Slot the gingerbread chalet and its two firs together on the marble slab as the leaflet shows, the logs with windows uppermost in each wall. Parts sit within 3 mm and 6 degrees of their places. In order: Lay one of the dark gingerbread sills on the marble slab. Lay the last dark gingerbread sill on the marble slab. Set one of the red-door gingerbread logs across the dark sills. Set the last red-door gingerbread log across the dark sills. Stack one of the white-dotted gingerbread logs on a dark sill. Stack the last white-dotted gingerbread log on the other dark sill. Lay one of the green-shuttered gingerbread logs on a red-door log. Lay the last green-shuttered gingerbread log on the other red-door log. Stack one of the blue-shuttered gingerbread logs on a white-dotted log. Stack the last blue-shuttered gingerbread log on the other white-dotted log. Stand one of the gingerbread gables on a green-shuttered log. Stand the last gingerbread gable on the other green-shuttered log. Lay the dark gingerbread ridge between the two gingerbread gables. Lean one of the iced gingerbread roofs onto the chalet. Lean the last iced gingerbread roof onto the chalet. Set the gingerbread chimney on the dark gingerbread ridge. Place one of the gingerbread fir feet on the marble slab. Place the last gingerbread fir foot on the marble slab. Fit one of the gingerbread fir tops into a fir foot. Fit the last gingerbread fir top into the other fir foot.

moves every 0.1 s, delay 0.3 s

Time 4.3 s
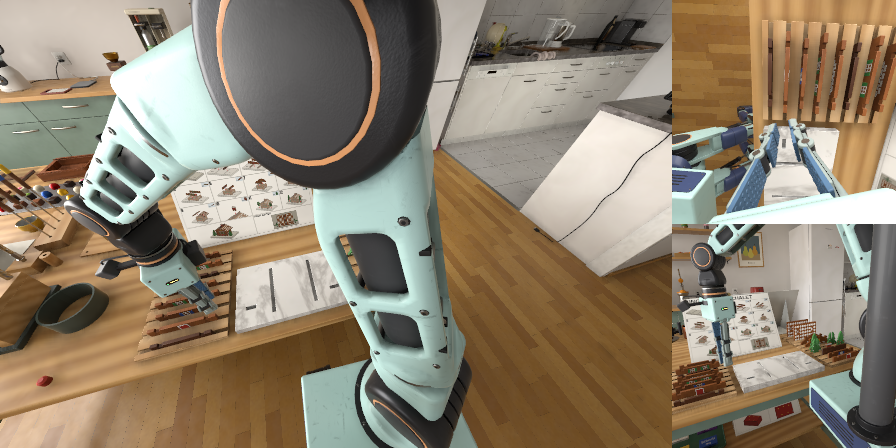C546 R423621305501600500451500587020e497507285

R480514486500510501500
R489511493500505501500
R496505498
R499501500
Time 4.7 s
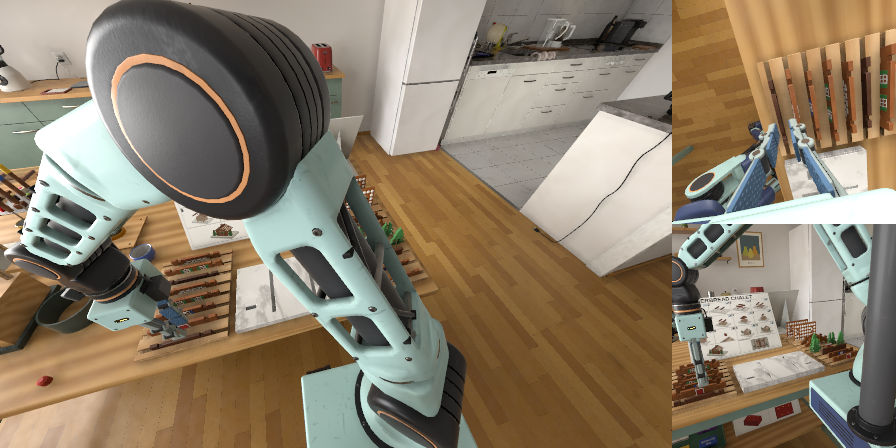C546 R411629295501600500471500596020e485512285

hold
hold
R500508499
R500517497500499501500
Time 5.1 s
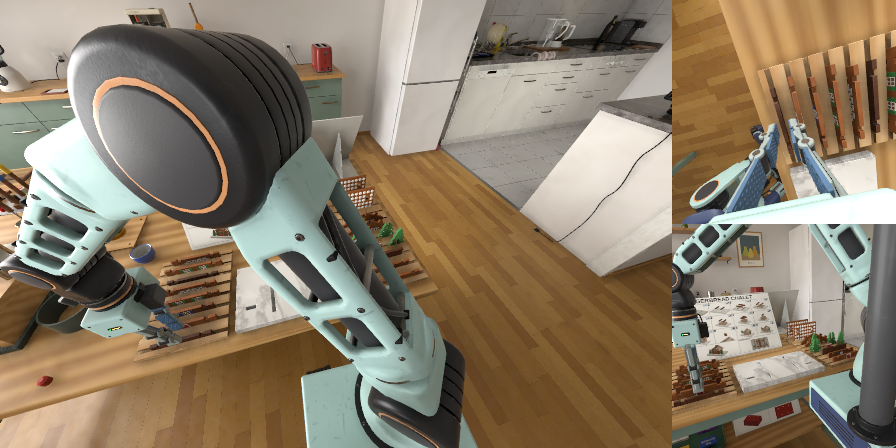C546 R409630295500600500473500596020e483513285

R500519497
R500514499
R500507500
R500502500
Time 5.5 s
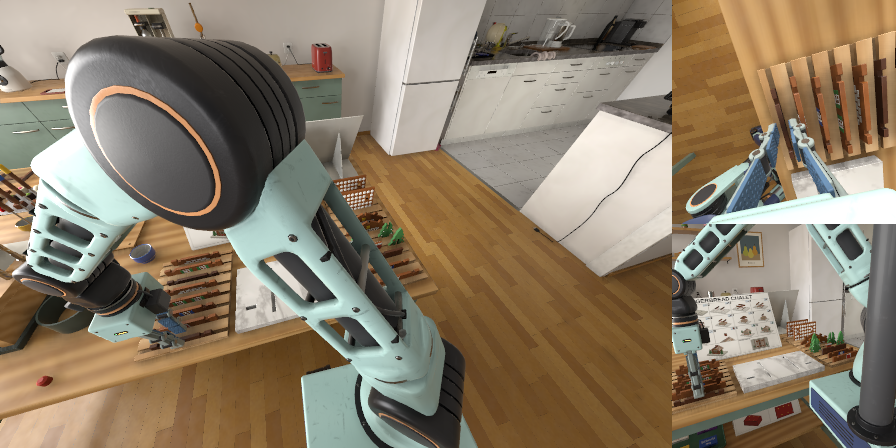C546 R409635294499600500472500596020e482514286

hold
R500500500500500500480
hold
hold
hold
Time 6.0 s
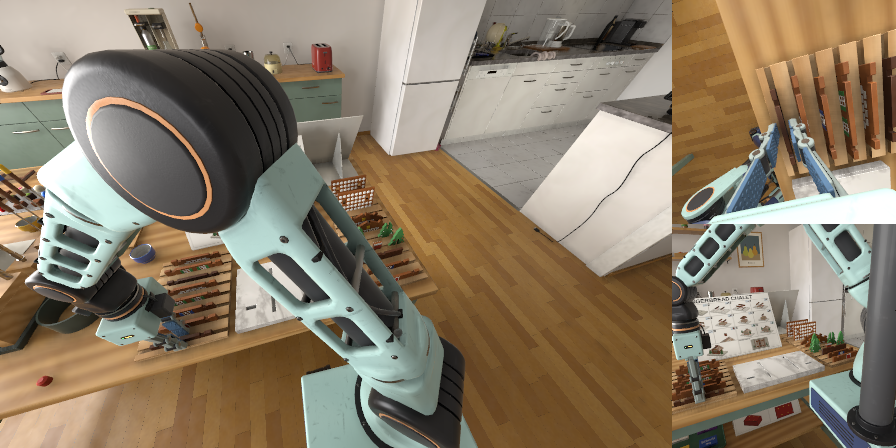C546 R409637294499600500472500596020e480515286

hold
hold
R500498500
R500490500
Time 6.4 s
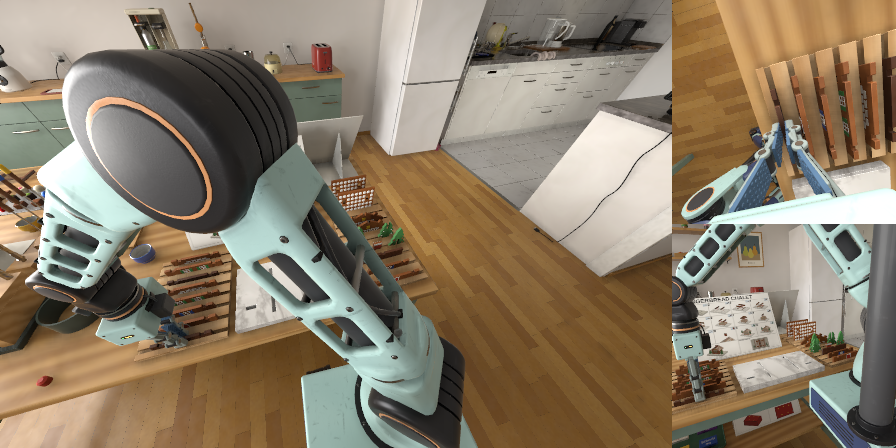C546 R409637294499600500472500596007e480515286

R500482500
R504480502500498500500
R510483505500495500500
R519486511499489500500
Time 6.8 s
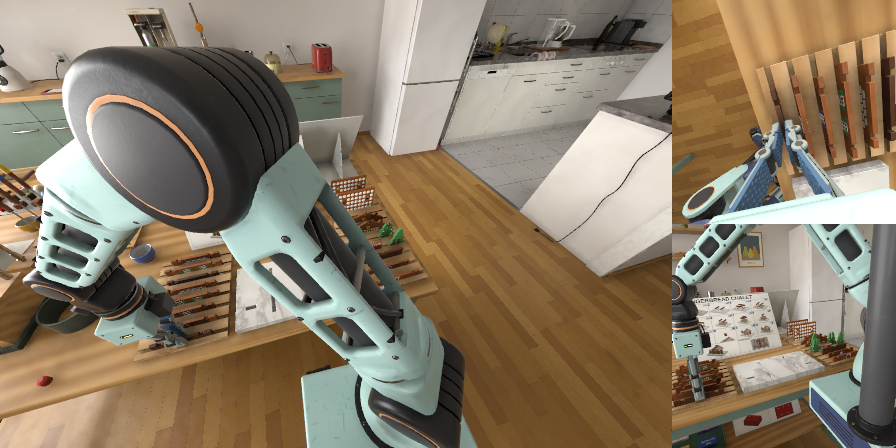C546 R409635294499600500472500596007e482514285

R527489515499484499500
R531493516500483499500
R530495516500482499500
R529496516500482500500
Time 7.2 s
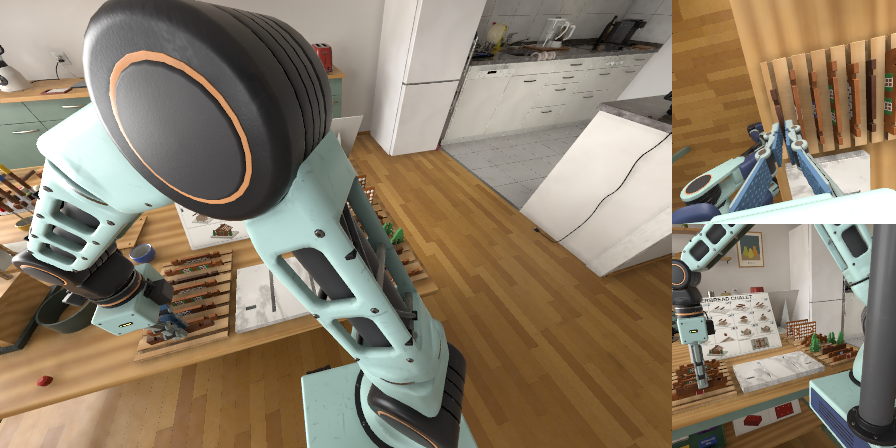C546 R416627297499600500460500592007e491509285

R529497517500482500500
R529497516500482499500
R529498516500481499500
R529498516500481499500
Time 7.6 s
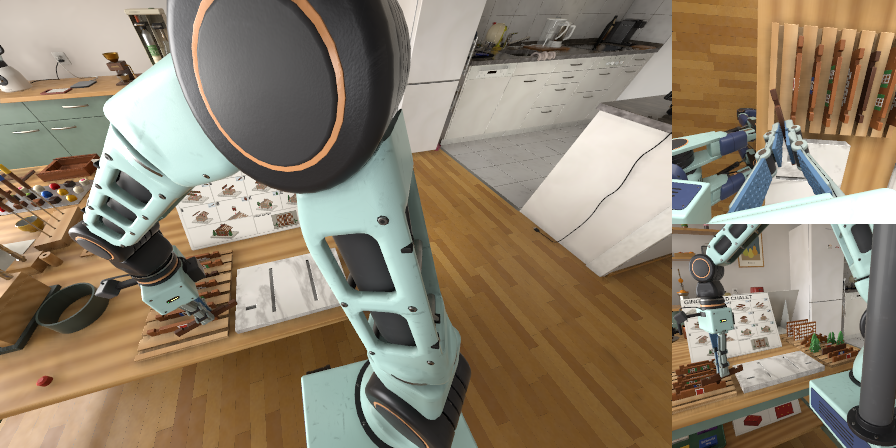C546 R429625305498600500437499577007e501505284

R528499515500482499500
R528500515500482499500
R528500516500482499500
R529499516500481500500
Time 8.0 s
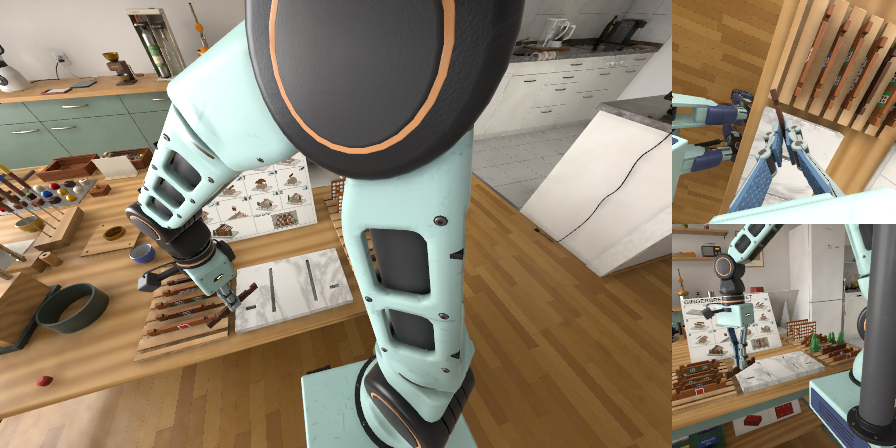C546 R440624311499600500419499559007e507503283

R528500515500482500500
R528501515501482499500
R528502516501482499500
R530502516500481499500
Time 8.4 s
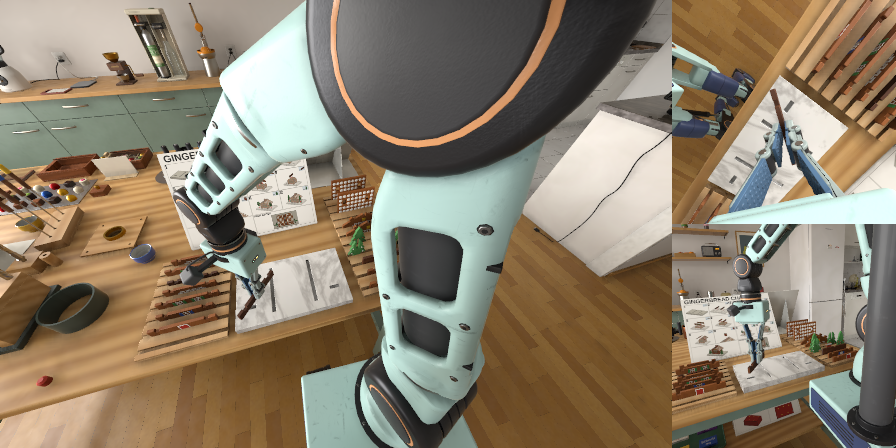C546 R454624319499600499405499531007e514501280

R530503517500481500500
R530504517500482500500
R530505516500482499500
R529508515500483499500
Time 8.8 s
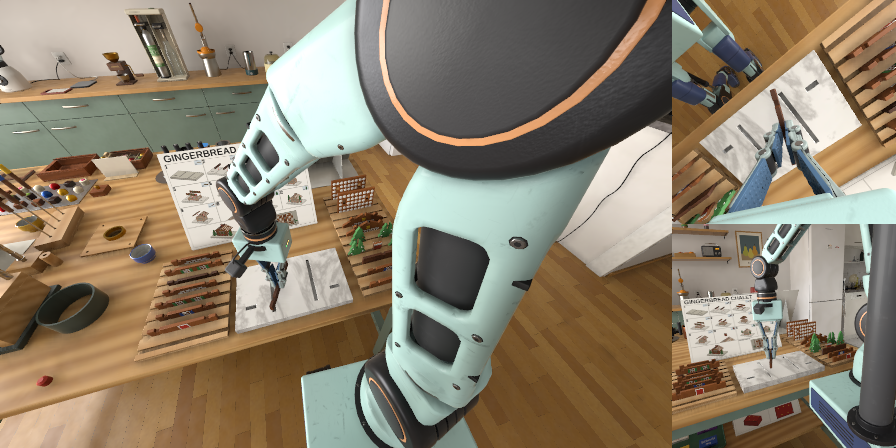C546 R465625325499600500400500507007e517501279

R525511514501486499500
R515513509501491500500
R505512503
R501507500
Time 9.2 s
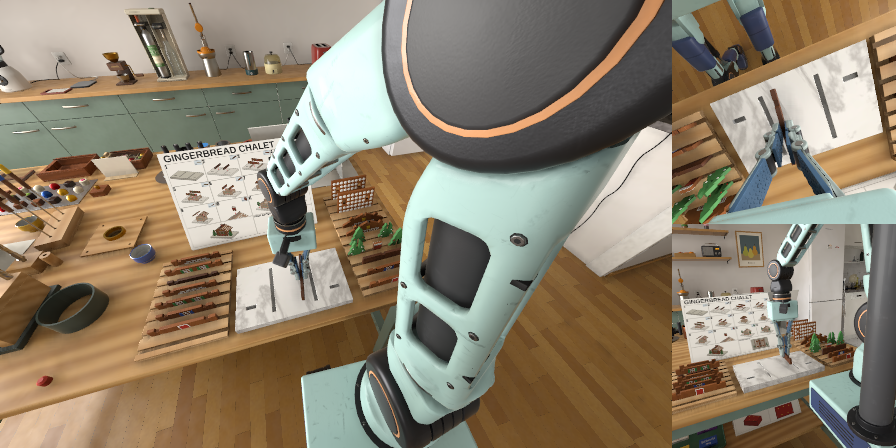C546 R480628333500600499403499478007e520501280

R500502500500500499500
R500500500
hold
hold
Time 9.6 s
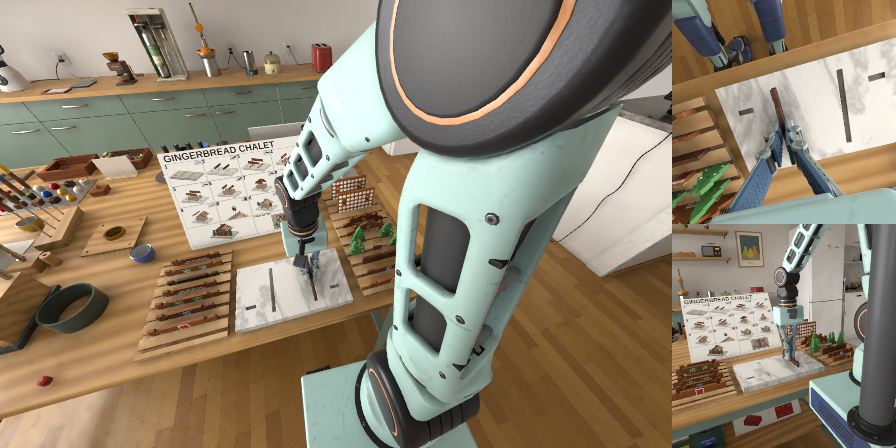C546 R482632334500600500404500472007e519501283

R500502500500500501500
R500504500
R501505500500500501500
R500505500
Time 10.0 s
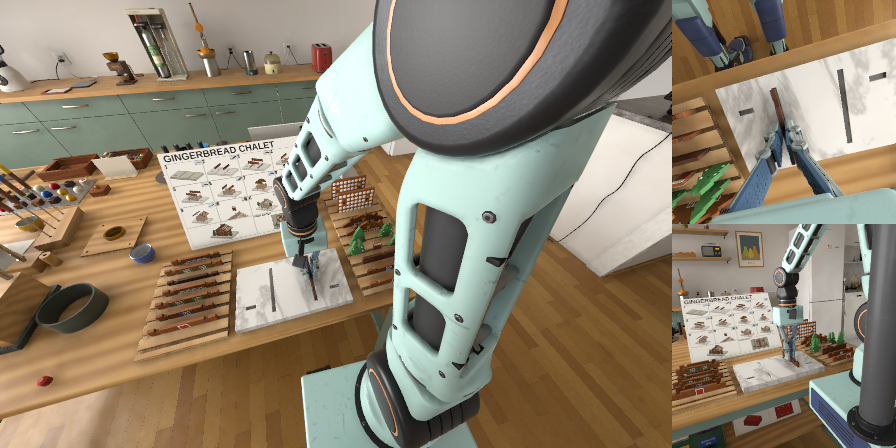C546 R482632335500600500404500472007e519501283

R500505500
R500505500
R500503500
hold
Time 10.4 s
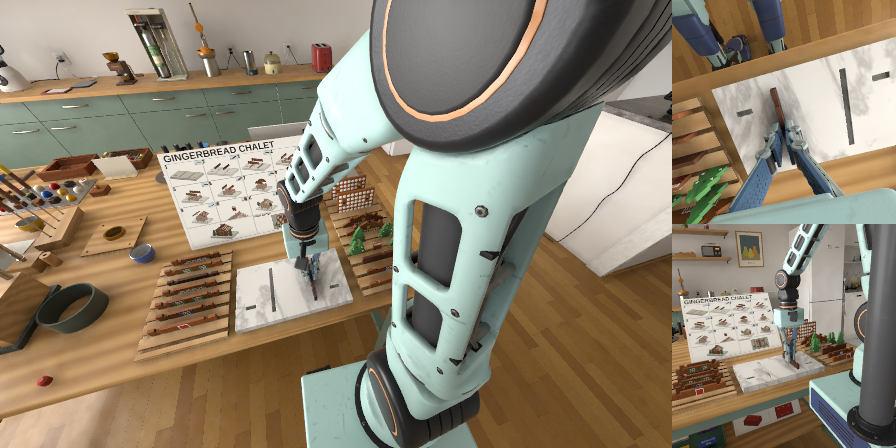C546 R482635335499600500404499472007e519501285

hold
R500501500500500500510
hold
hold
hold
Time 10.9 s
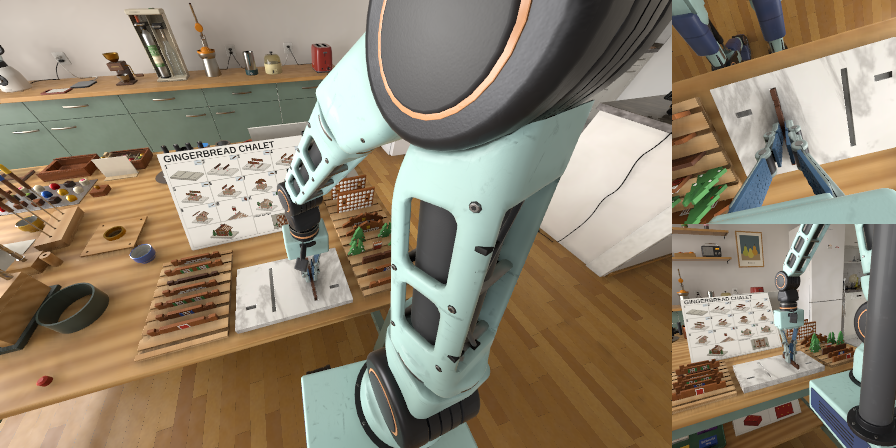C546 R482635335499600500404499472007e519502285

R500495500
R499485500
R492478500500504500503
R480476500500510500500
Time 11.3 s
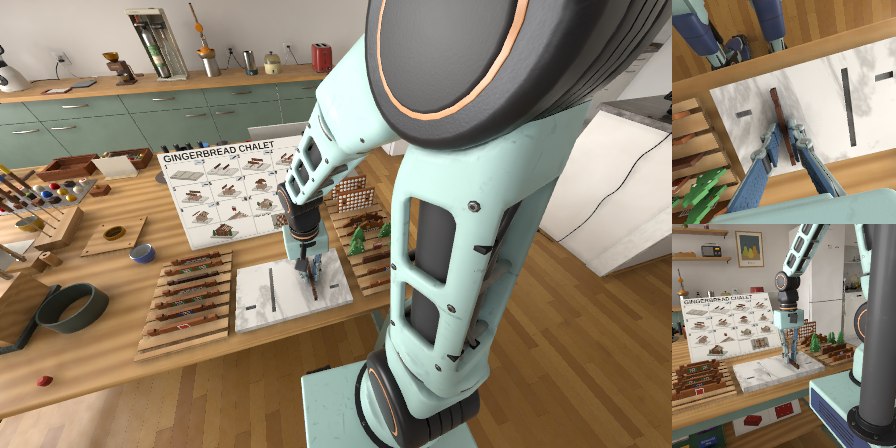C546 R482635335499600500404499472017e519501284

R470479500500515500500
R466485501500517500500
R465490501500518500500
R464494500499519500500
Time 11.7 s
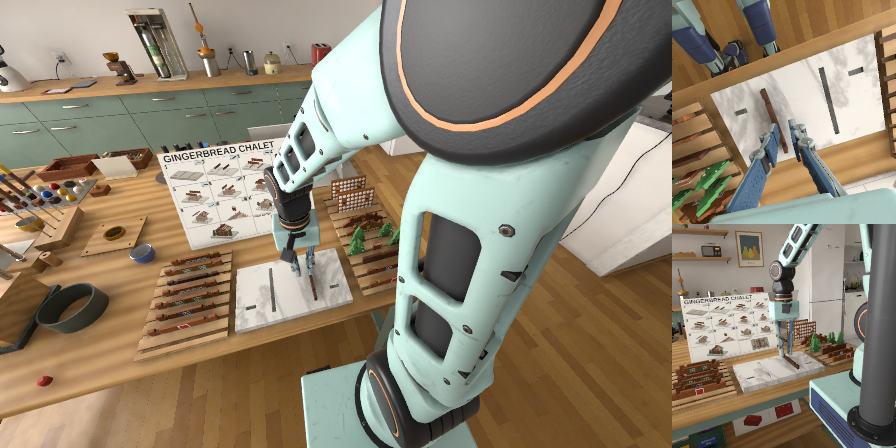C546 R475625335499600500401499486020e519501280

R465495500499519500500
R465497501500519501500
R466498500501519501500
R467498500500518500500
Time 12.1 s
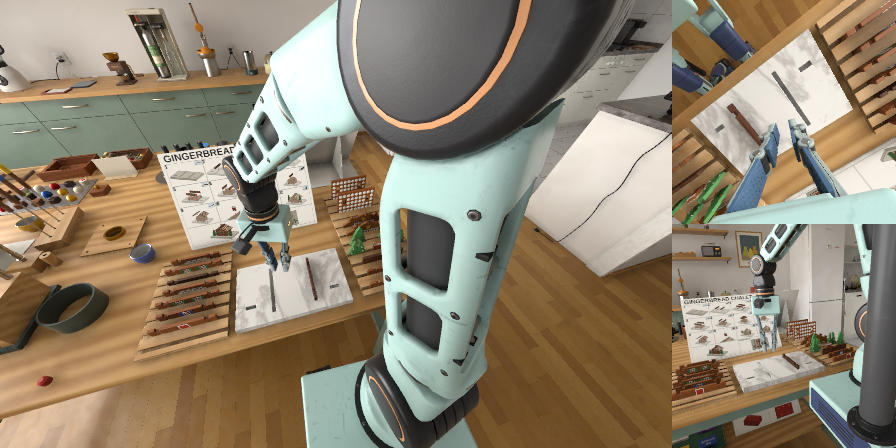C546 R459621335500600500401500514020e514502286

R467499501500518500500
R466500501500519501500
R466500500500519501500
R467501500500519501500
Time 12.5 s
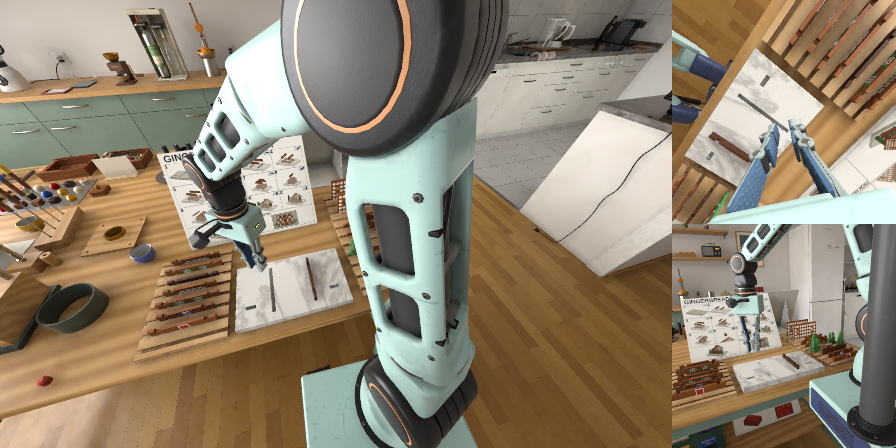C546 R446621335500600500407500538020e508504290

R467502500500519501500
R466502500500519500500
R466503500500518500500
R465504500501518501500
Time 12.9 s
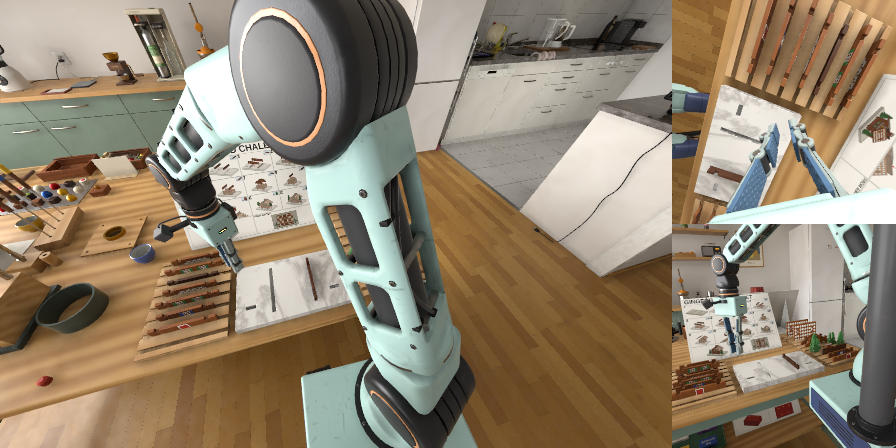C546 R429621335499600500425500566020e497510295

R465504501501519501500
R465505500500519500500
R464508500500518501500
R465511500500517501500e475520506
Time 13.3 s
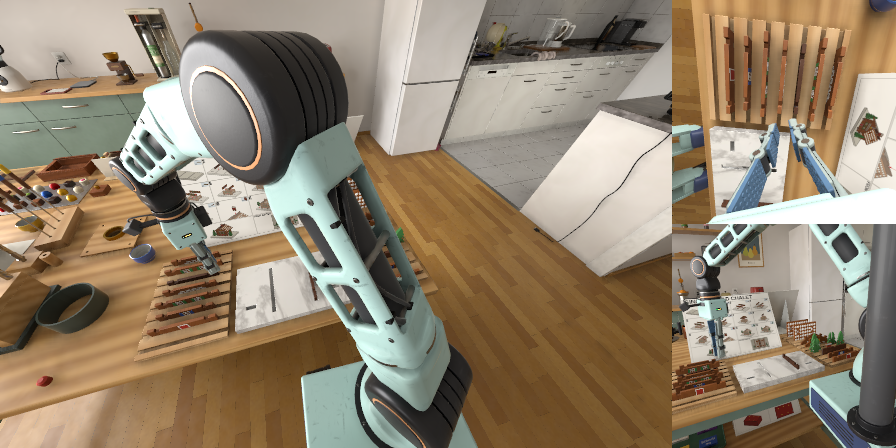C546 R414622335500600500446500584020e485516298

R473512500500514501500e480518506
R484514500500508501500
R493510500501503501500
R497504501
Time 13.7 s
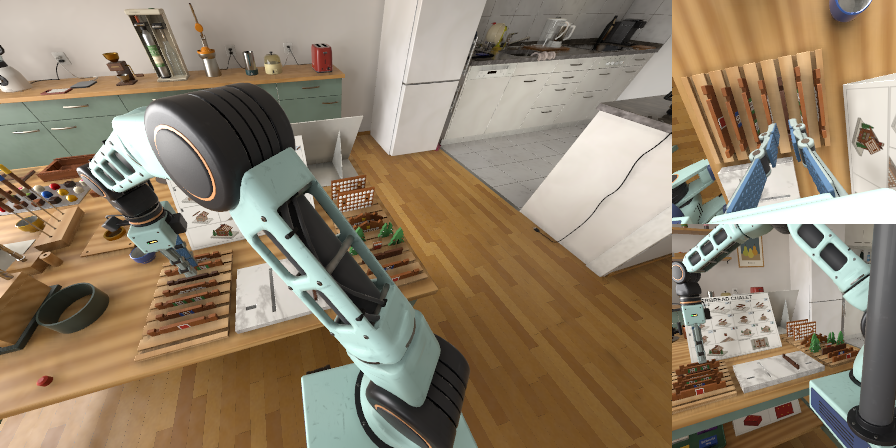C546 R400627334500600499469501595020e474525300

hold
R500500500500500500500
hold
hold
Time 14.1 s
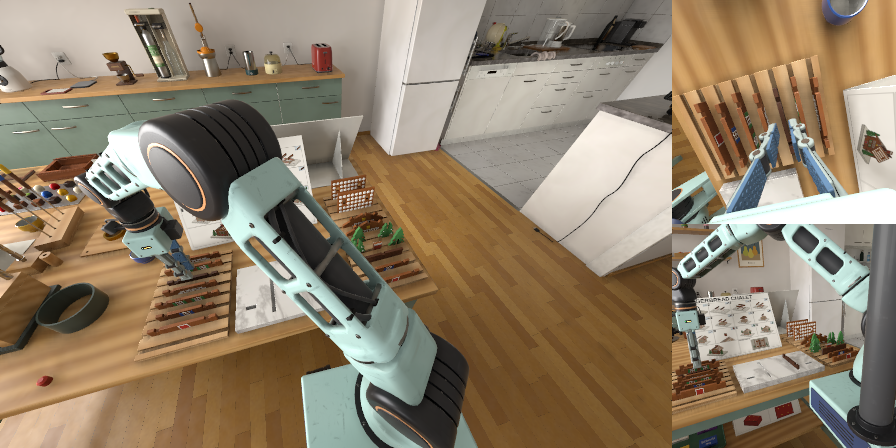C546 R398630335499600500472500596020e472527300

R501509500
R501517501
R500519501
R500515500
R500509500
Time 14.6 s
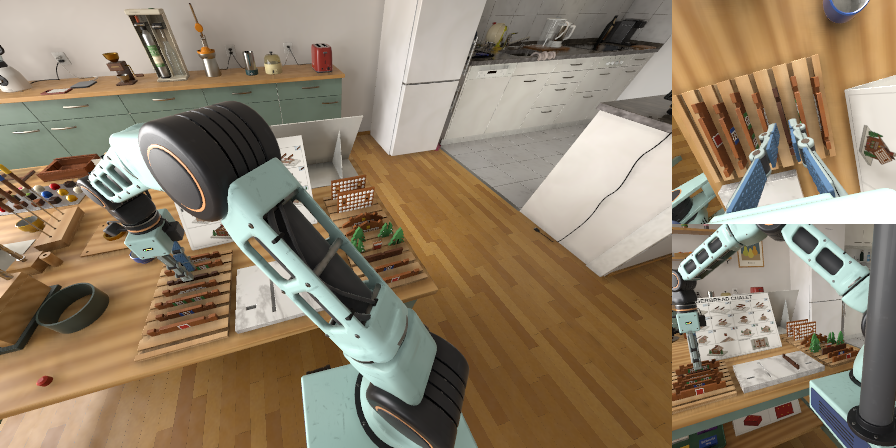C546 R398633335499600500472500596020e471528301

hold
hold
R500499500500500500480
hold
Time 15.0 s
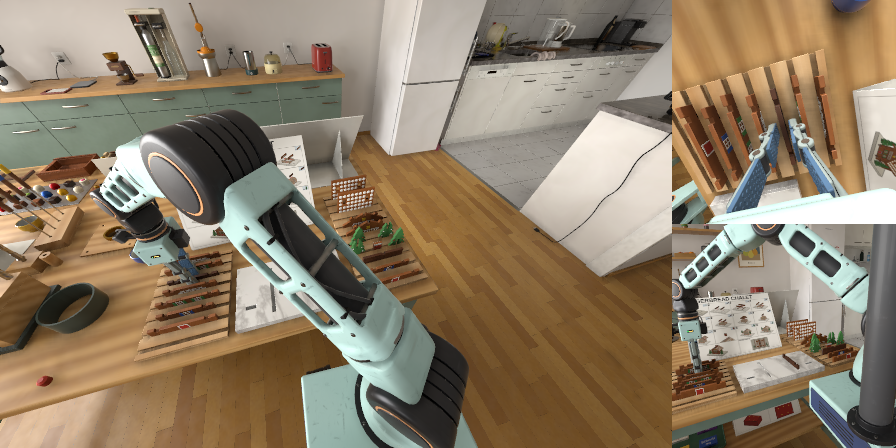C546 R398638335499600500472500596020e470529301

hold
hold
hold
hold
R500495500
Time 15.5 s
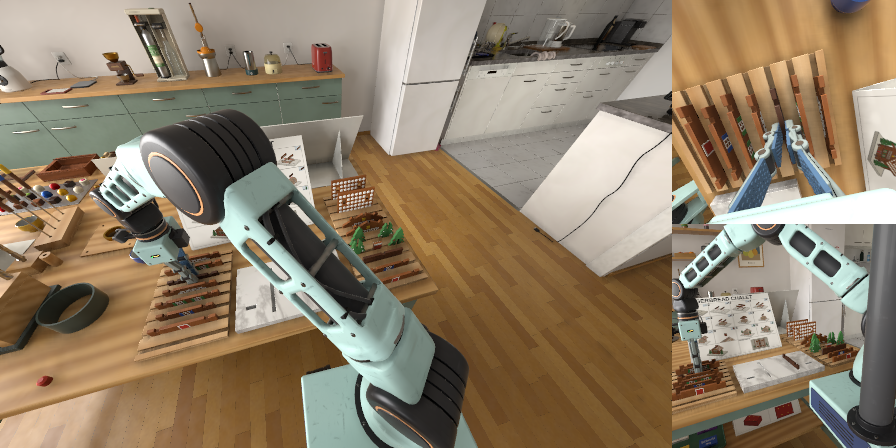C546 R398637335499600500472500596007e470529301

R500485500
R504478499500497500500
R509479498500493500500
R516483498500489500500
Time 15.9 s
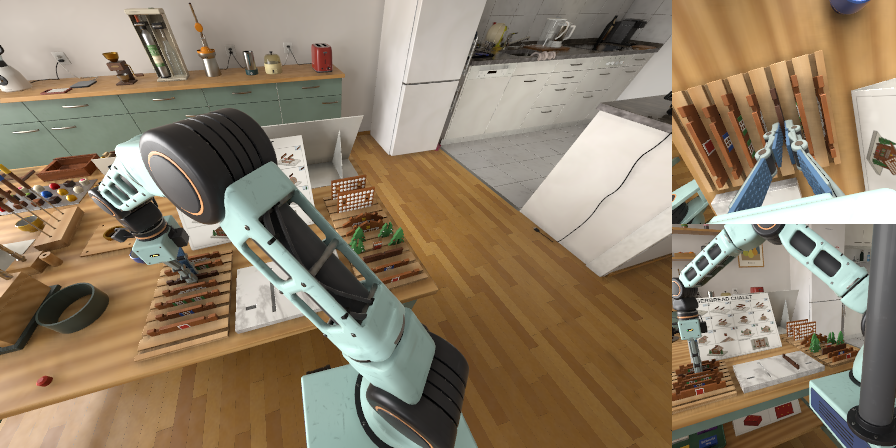C546 R398635335499600500472500596007e471528301

R522488497500485500500
R525492497499482499500
R525494497499481499500
R525496497500480499500
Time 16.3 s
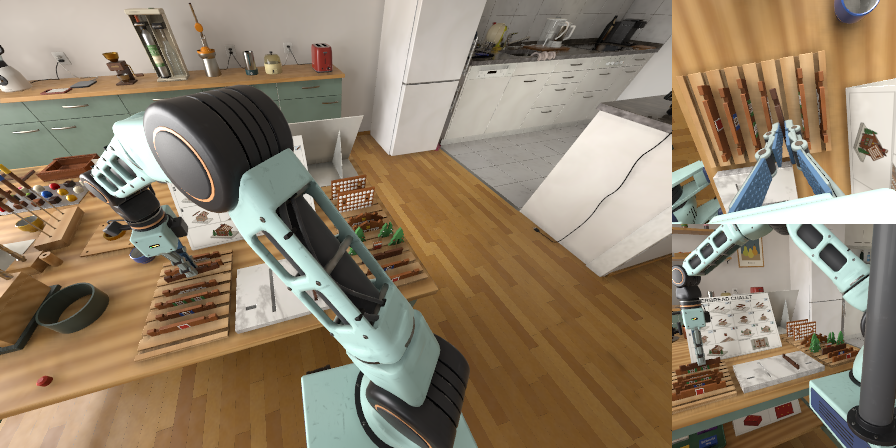C546 R404627334499600500457499590007e478521299

R525496496500480500500
R524497496500481500500
R524498497500481499500
R524499497500481499500
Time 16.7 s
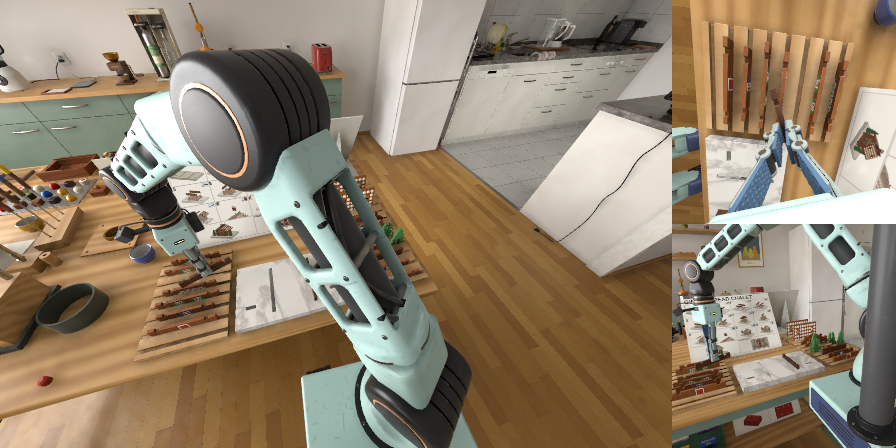C546 R415625332499600500432499573007e487515298

R524499497500481500500
R524499496499481500500
R524499496500481499500
R523500497500481499500
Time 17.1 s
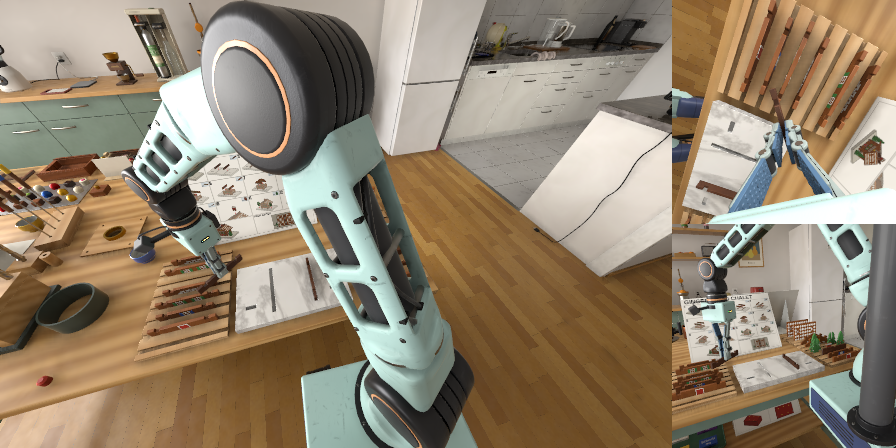C546 R426624331499600500413499550007e495511296

R524501497500481499500
R524501497500481500500
R524502496500481500500
R524503496499481499500
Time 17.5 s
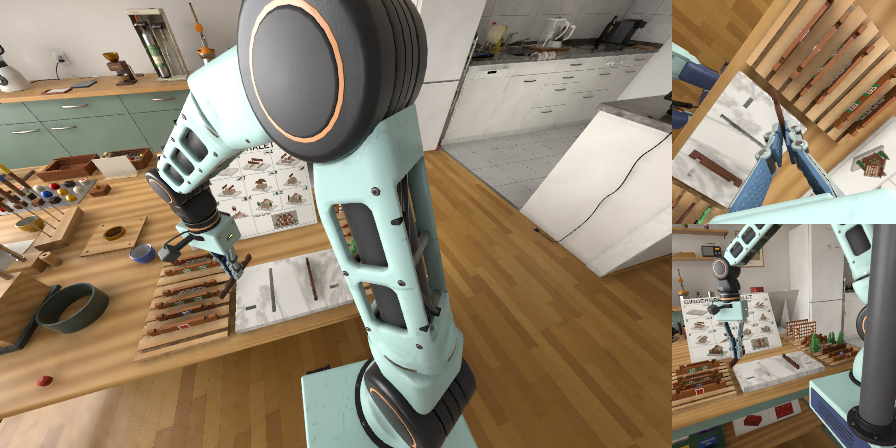C546 R435624330499600500404499526007e501508294

R525504496499481499500
R526506497500481499500
R525509497500482500500
R520512497500485500500
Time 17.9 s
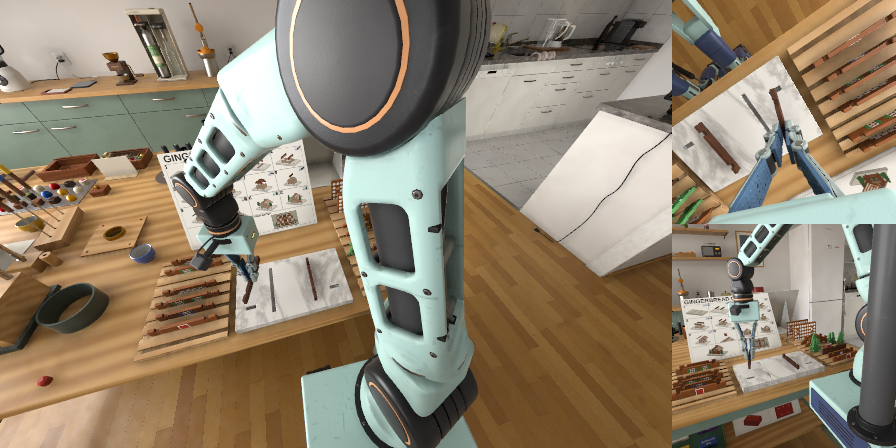C546 R448625328499600500400499493007e509504290

R511514498500492500500
R503511499
R500506500
hold
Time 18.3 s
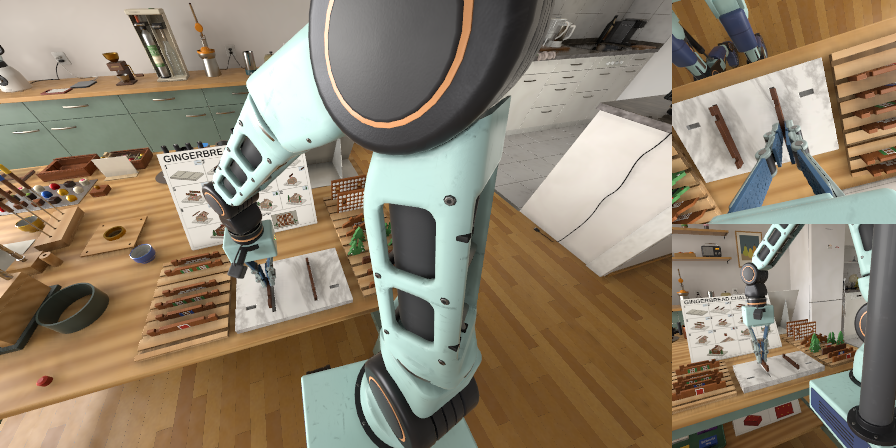C546 R456630327499600500404499473007e512503288

hold
hold
R500502500
R500504501500500499500
R500505501
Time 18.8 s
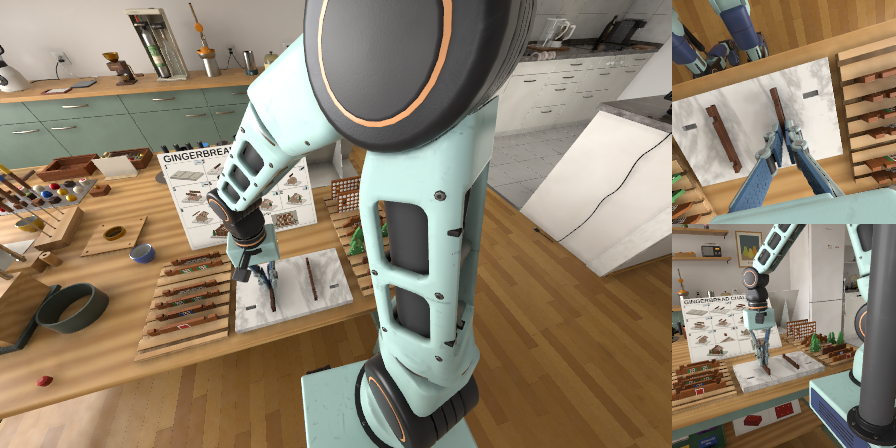C546 R456632327499600500404499473007e511504289

R500505500
R500505500
R500505500
hold
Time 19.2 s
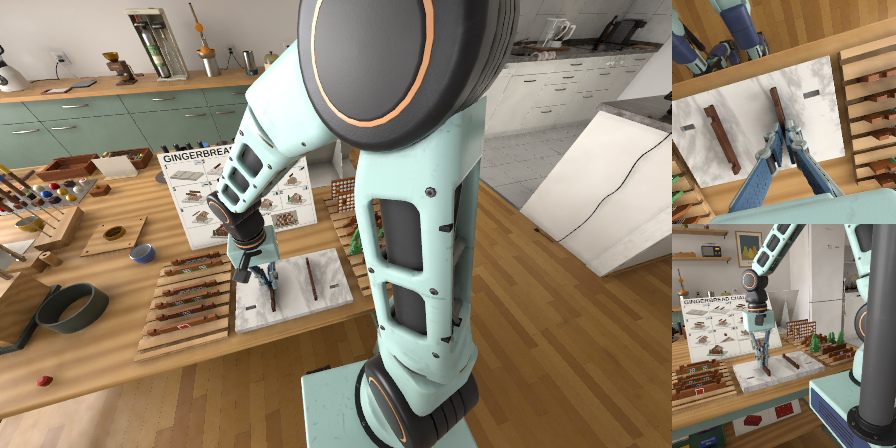C546 R456634327500600500404500473007e510504291

R500501500
hold
hold
R500501500500500500510
hold
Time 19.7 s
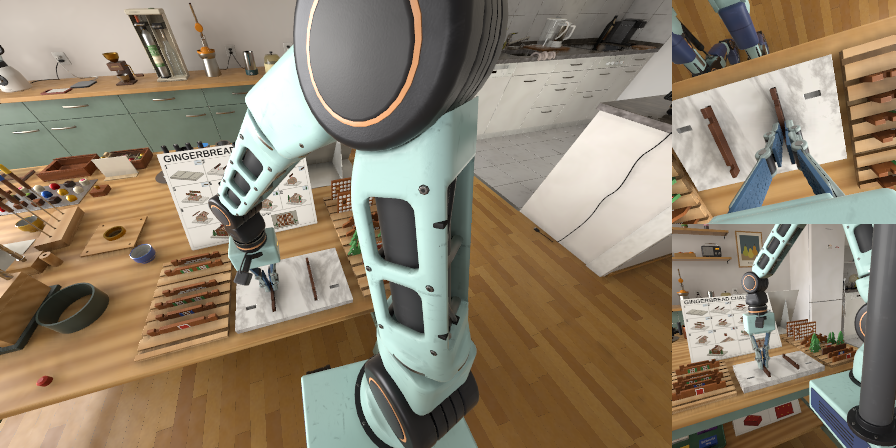C546 R456635327500600500404500473007e509505292

hold
hold
R499495500
R499488500500499500500
R495483497500495500500
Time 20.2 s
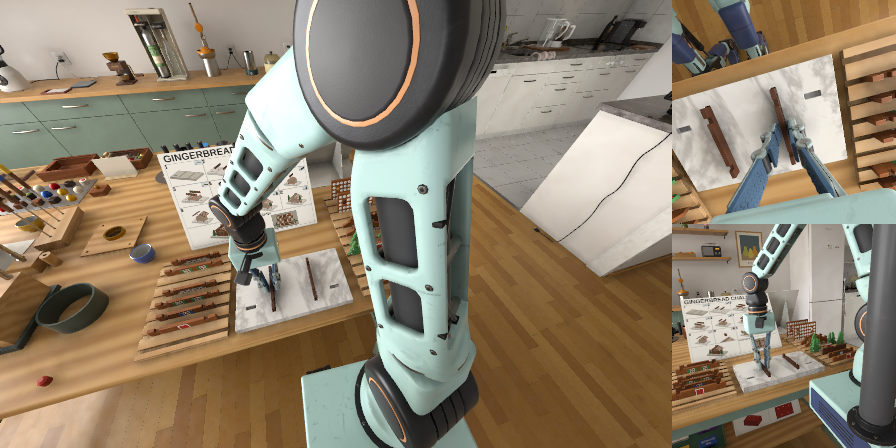C546 R456635327500600500404500473017e509505292

R488483493500489500500
R482486491500484500503
R480490490500482500500
R480493490500482500500e497502506
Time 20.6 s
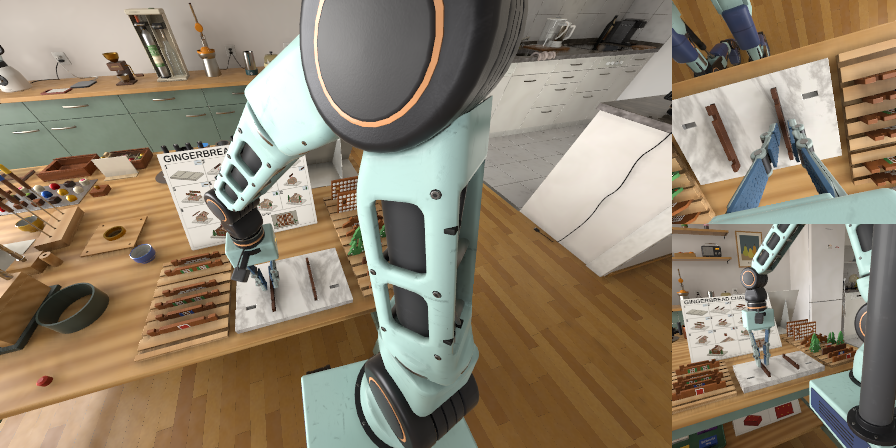C546 R455631326500600500405500469017e511504289

R480495490500482500500
R480495491500482500500
R480496490499482501500
R481497490499482500500
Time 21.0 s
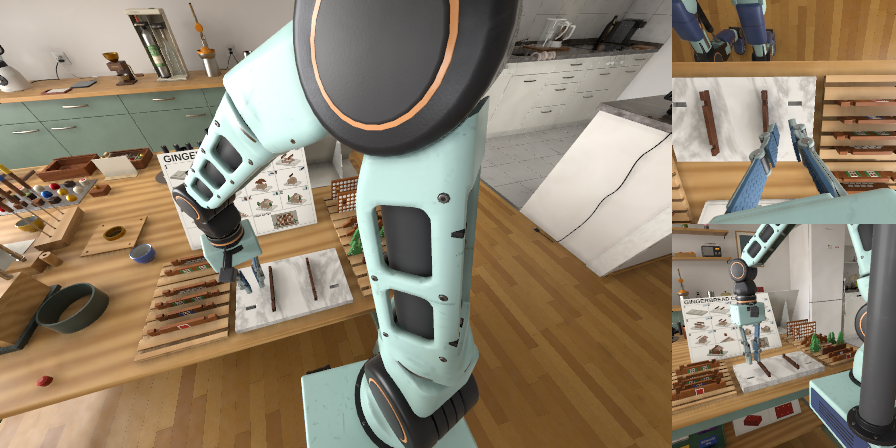C546 R445626322500600500418500443020e509504290

R481497491500482500500
R481498491500482500500
R482498491500482501500
R481498491500482501500
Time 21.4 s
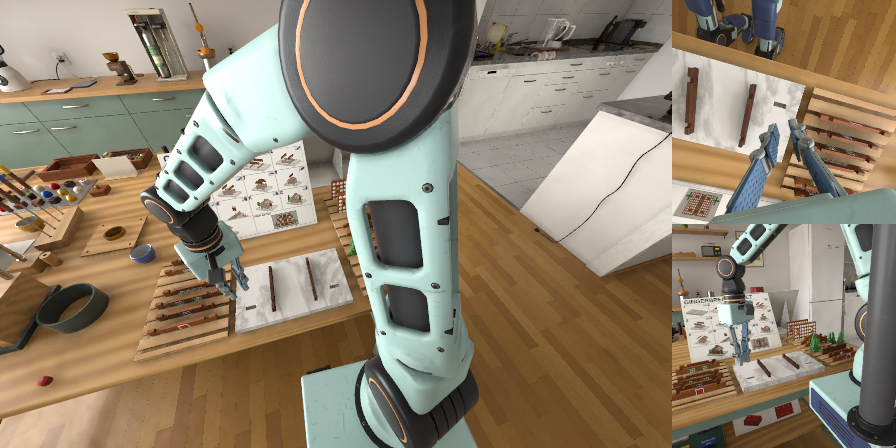C546 R437624317500600500437500422020e506506293

R481498490500482500500
R481499490500481500500
R482500491500482500500
R481500491500482501500
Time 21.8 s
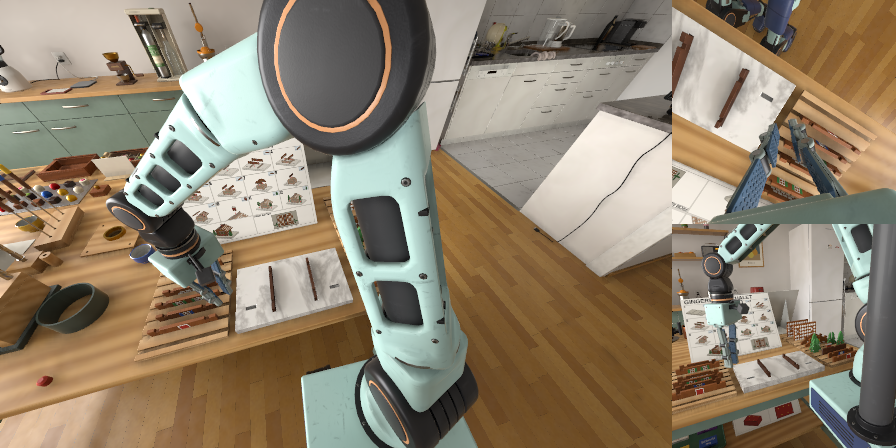C546 R428623313500600500461500408020e502508296

R480500490500482501500
R481501490500482500500
R480502490500482500500
R480504491500482500500
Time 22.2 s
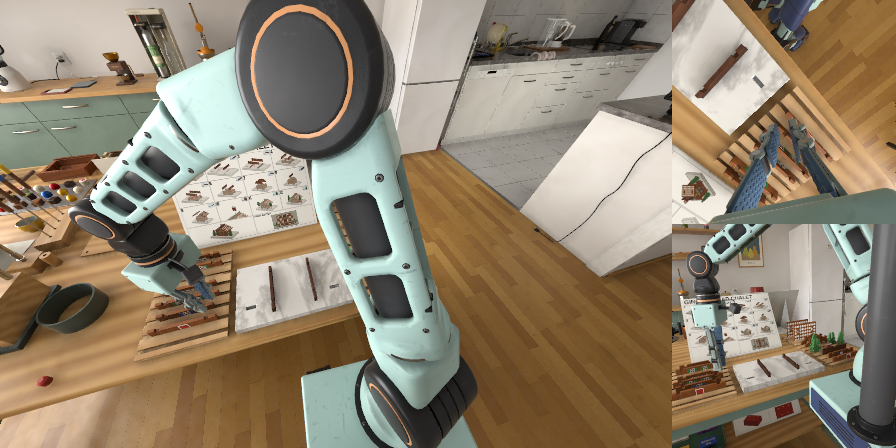C546 R421623309500600500485500401020e498510298

R479506489500482501500
R483510491500485501500
R489512495500491500500
R495510498500496500500
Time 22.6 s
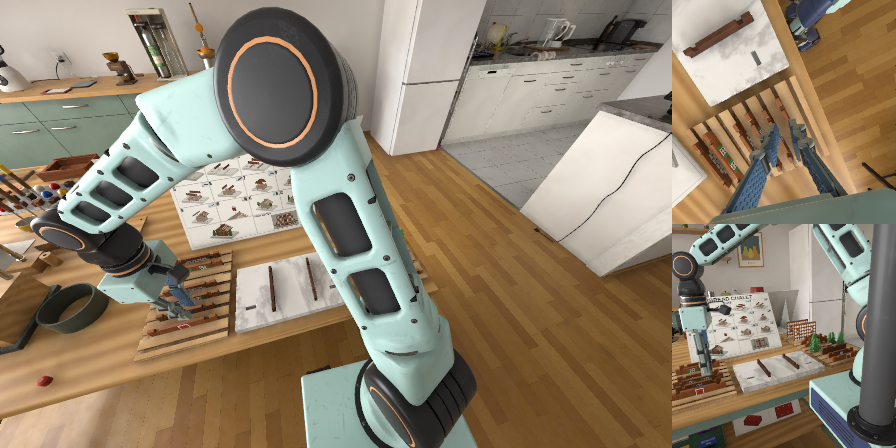C546 R411624304500600500516500401020e490516302

hold
hold
hold
hold
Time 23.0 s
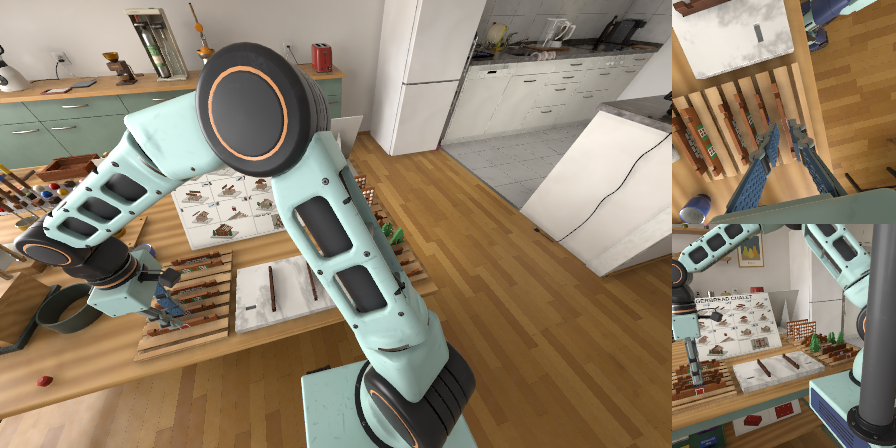C546 R407628302500600500528500404020e486519304

R499510499
R498519499
R499520499
R500515500
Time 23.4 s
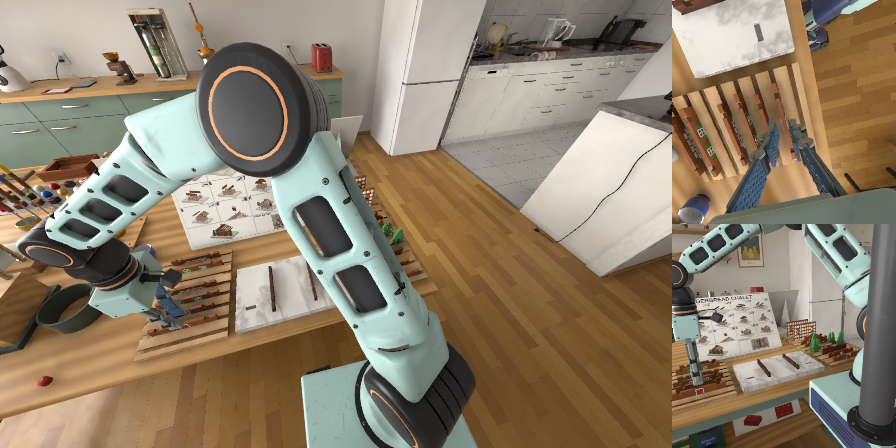C546 R407629302499600500528500404020e486519304

R500509500
hold
hold
R500499500500500500480
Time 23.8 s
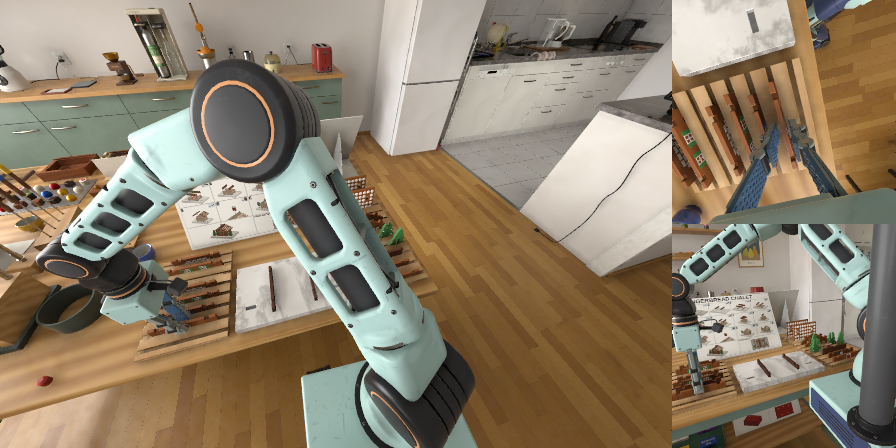C546 R407636302500600500528500404020e483522305

R500500500
hold
hold
R500498500
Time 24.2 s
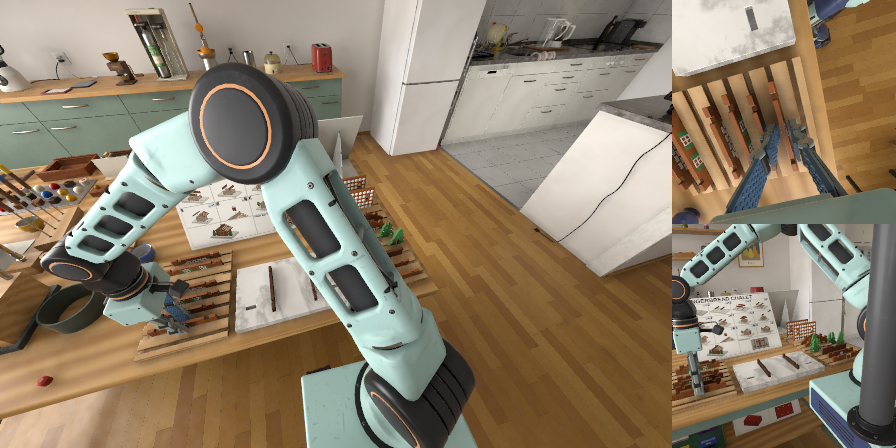C546 R407637302500600500528500404018e483521305

R500490500
R501481500
R506478503
R512480508
